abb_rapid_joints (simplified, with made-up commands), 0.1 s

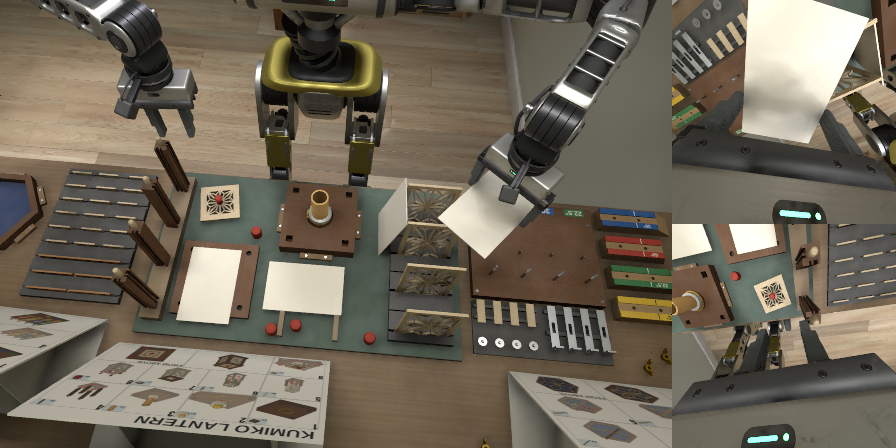R joints 127 68 -114 134 -75 86 60, 317 -236 1076, 6 2 -100, 6 -100 -2, 42. L joints 127 70 -124 108 -78 88 -9, 400 354 1058, 0 0 -100, -67 -74 0, 103. Torso joints 459. Base. Camera 822 78 1746, -45 -1 -89, -8 100 3
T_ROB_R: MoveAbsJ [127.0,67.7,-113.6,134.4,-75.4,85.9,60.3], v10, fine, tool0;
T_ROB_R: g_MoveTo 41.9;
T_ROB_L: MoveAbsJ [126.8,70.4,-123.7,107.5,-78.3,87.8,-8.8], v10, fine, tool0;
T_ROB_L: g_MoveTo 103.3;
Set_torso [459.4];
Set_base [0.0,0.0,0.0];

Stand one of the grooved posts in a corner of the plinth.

T_ROB_R: MoveAbsJ [125.2,73.6,-115.7,132.7,-77.9,89.3,56.8], v300, fine, tool0;
T_ROB_L: g_MoveTo 92.0;
Set_base [-0.2,0.0,0.0];
